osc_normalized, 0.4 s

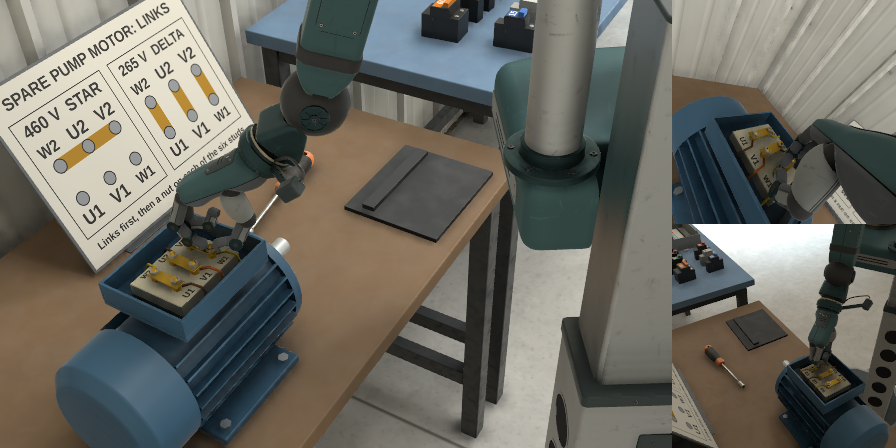R 40 542 205, -10 14 -99, 13 98 12, 0, tips 18 35 107, 18 55 109, 6 45 70. Base. Camera -720 336 868, 77 5 -64, 1 -100 -6

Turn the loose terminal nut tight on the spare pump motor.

[0.000, 0.000, 0.000, 0.000, 0.000, 0.000, 0.91, -0.014, -0.082, 0.032, -0.011, 0.095, 0.039, 0.000, 0.000, 0.000, 0.000, 0.000, 0.000]
